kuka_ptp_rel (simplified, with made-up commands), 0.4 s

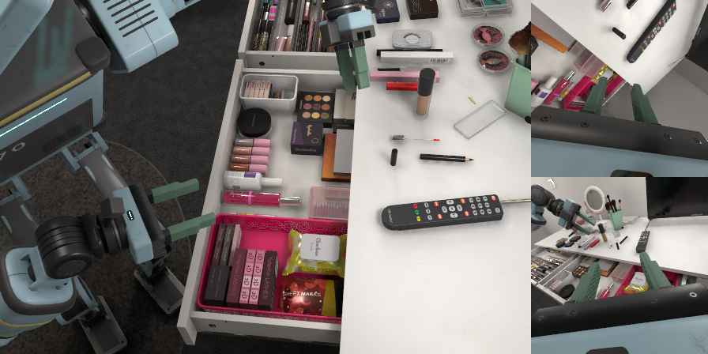R joints 70 5 -46 117 -128 53 -7, 442 156 958, 21 96 -16, 98 -21 0, 60. L joints -20 59 73 117 101 -72 -99, 387 533 918, 63 -30 -71, 75 0 67, 38. Torso joints 317. Camera 962 -23 1748, -50 29 -81, 61 79 -9

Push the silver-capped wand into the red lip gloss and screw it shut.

L: PTP_REL {A1 0.02, A2 3.28, A3 -2.04, A4 -1.27, A5 -4.38, A6 -1.74, A7 -17.82}
